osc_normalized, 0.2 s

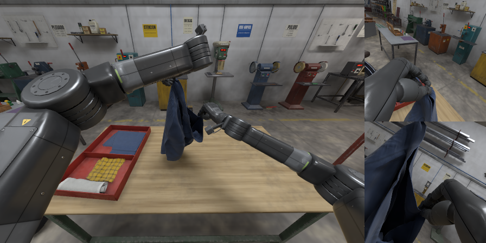R 629 -102 1185, 66 34 -67, 63 23 74, 0, tips 13 45 123, 22 50 125, 3 49 126, -13 47 122, -28 49 109. L 632 31 1375, 75 -9 -65, -28 -94 -19, 0, tips 15 -45 125, 20 -59 126, 2 -49 126, -13 -47 121, -28 -49 109. Base. Camera 84 -3 1497, 84 -1 -54, -1 -100 0

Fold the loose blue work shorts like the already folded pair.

[-0.013, -0.007, 0.027, -0.161, -0.054, 0.098, 1.00, 0.000, 0.000, 0.000, 0.000, 0.000, 0.000, 0.000, 0.000, 0.000, 0.000, 0.000, 0.000, 0.000, 0.000, 0.000, 0.001, 0.016, -0.005, 0.038, 0.013, -0.035, 1.00, 0.000, 0.000, 0.000, 0.000, 0.000, 0.000, 0.000, 0.000, 0.000, 0.000, 0.000, 0.000, 0.000, 0.000, 0.000, 0.000, 0.000, 0.000]
